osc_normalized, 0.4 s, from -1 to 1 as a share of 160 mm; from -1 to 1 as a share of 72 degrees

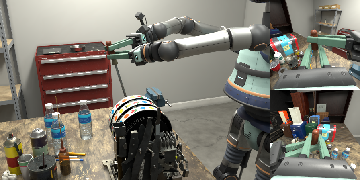R 754 41 1325, 95 27 -17, 25 -96 -14, 22. L 744 45 1296, 68 -72 -17, -71 -70 13, 22. Camera 941 1044 1540, -25 -90 -35, -96 28 -2

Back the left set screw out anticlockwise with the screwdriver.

[-0.051, -0.021, 0.013, 0.074, -0.041, 0.273, 0.99, -0.050, -0.024, 0.004, 0.079, -0.051, 0.267, 1.00]
